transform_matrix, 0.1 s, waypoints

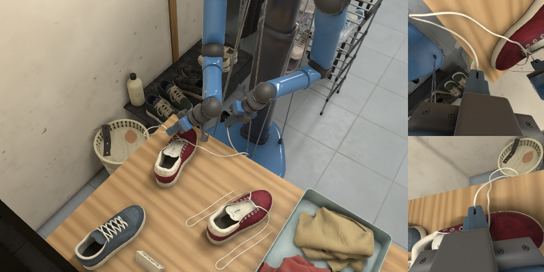R 516 -134 908, 36 -62 -69, -92 -10 -39, 3. L 357 39 910, 28 -45 -85, 59 -61 52, 3. Base. Camera 1162 424 2039, -50 -31 -81, -55 84 2
right matrix: -0.174 -0.917 0.358 0.516 -0.776 -0.097 -0.624 -0.134 0.607 -0.386 -0.695 0.908; gripper: 0.003
left matrix: 0.755 0.592 0.280 0.357 0.648 -0.613 -0.452 0.039 -0.096 0.523 -0.847 0.910; gripper: 0.003
base: 0.000 0.000 0.000

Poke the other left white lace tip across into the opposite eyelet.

right matrix: -0.170 -0.918 0.358 0.517 -0.783 -0.095 -0.615 -0.132 0.599 -0.385 -0.702 0.903; gripper: 0.000
left matrix: 0.758 0.587 0.284 0.356 0.646 -0.618 -0.447 0.040 -0.087 0.523 -0.848 0.911; gripper: 0.000
